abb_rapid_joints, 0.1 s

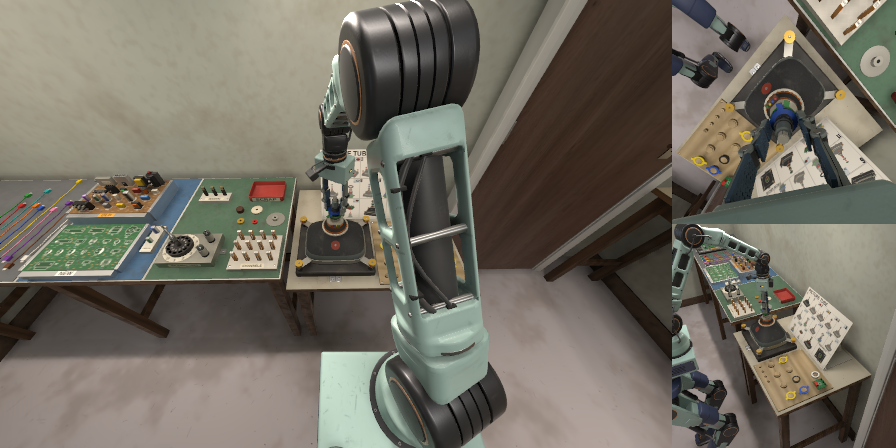R joints -25 30 -13 96 8 56 40, 522 138 241, 0 0 -100, 50 87 0, 45. Torso joints 327. Base. Camera -2 135 753, 66 0 -75, 0 -100 0
MoveAbsJ [-25.3,29.5,-12.8,95.8,7.5,55.7,39.7], vmax, fine, tool0;
g_MoveTo 45.0;
Set_torso [327.3];
Set_base [0.0,0.0,0.0];

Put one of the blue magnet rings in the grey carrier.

MoveAbsJ [-26.8,30.0,-14.7,96.3,8.8,55.0,38.6], vmax, fine, tool0;
g_MoveTo 42.2;
Set_base [-0.2,0.0,0.0];
